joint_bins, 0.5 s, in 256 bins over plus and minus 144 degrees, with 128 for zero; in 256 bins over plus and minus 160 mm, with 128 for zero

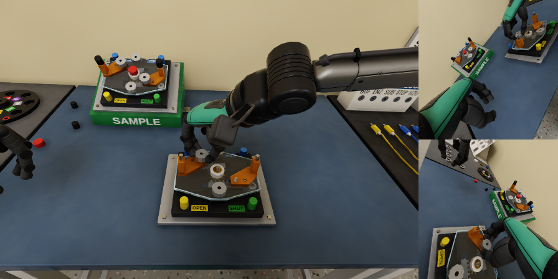R joints 141 60 -125 134 78 -46 43, 440 -100 80, 2 2 -100, 80 59 3, 18, tips 14 32 124, 24 64 125, 6 65 124, -10 43 56, -22 42 51. L joints 41 68 -11 133 82 -81 10, 428 205 109, 0 0 -100, -77 64 0, 21, tips 15 -28 125, 24 -65 126, 6 -64 126, -10 -40 66, -22 -39 60. Torso joints 180. Base. Head -16 32. Camera 175 -24 379, 69 -23 -69, -26 -96 6

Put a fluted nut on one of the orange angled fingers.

126 107 134 125 127 97 188 7 128 128 128 128 128 128 128 128 128 128 128 128 128 128 128 128 128 128 128 128 128 128 57 128 128 128 128 128 128 128 128 128 128 128 128 128 128 128 128 128 128 128 128 128
